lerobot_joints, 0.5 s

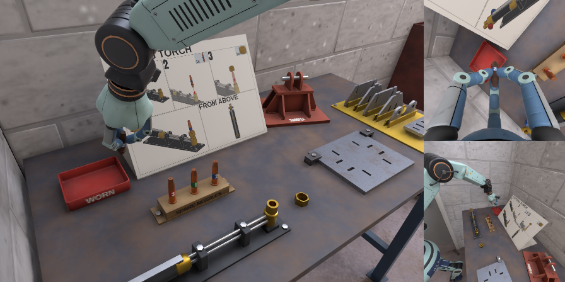R joints -44 31 80 -27 39 -139, 502 430 159, 42 15 -90, -85 -29 -44, 8, tips 0 -11 146, 11 6 145, -11 6 146. Torso joints 227. Base. Camera -10 422 497, 77 -28 -58, -32 -95 2
{"j1.pos": -44.2, "j2.pos": 31.4, "j3.pos": 80.4, "j4.pos": -26.6, "j5.pos": 39.4, "j6.pos": -139.4, "grip.pos": 6, "thumb_x.pos": 0.0, "thumb_y.pos": -11.3, "thumb_z.pos": 145.7, "index_x.pos": 11.1, "index_y.pos": 6.4, "index_z.pos": 145.5, "middle_x.pos": -10.6, "middle_y.pos": 6.0, "middle_z.pos": 145.7, "t1.pos": 226.7, "forward.pos": 0.0, "left.pos": 0.0, "turn_left.pos": 0.0}

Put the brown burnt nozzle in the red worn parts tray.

{"j1.pos": -45.8, "j2.pos": 45.1, "j3.pos": 65.7, "j4.pos": -35.8, "j5.pos": 34.3, "j6.pos": -132.2, "grip.pos": 0, "thumb_x.pos": 0.0, "thumb_y.pos": 0.7, "thumb_z.pos": 139.5, "index_x.pos": -3.8, "index_y.pos": -2.4, "index_z.pos": 136.1, "middle_x.pos": 6.0, "middle_y.pos": -2.9, "middle_z.pos": 135.0, "t1.pos": 226.7, "forward.pos": 0.0, "left.pos": 0.0, "turn_left.pos": 0.0}
